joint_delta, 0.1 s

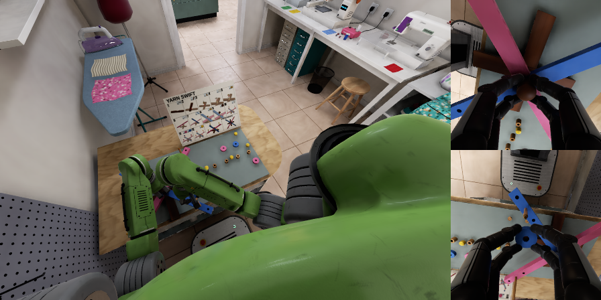R joints -46 -41 79 80 106 163 53, 296 27 196, 0 0 -100, -17 99 0, 13, tips 19 -14 146, 18 15 146, -18 15 146, -18 -14 146. L joints -6 -40 76 65 136 127 -20, 407 160 104, 0 -1 -100, 95 32 0, 8, tips 18 13 147, 18 -11 146, -18 -10 145, -18 10 146. Torso joints 697. Base. Camera 93 -28 818, 47 -21 -86, -42 -91 0

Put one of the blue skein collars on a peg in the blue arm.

R492487499515498502506487t499508497i501485495m501486495r501516493 L500500500500500500500492t499497499i502505498m502502499r502497498 B500500500
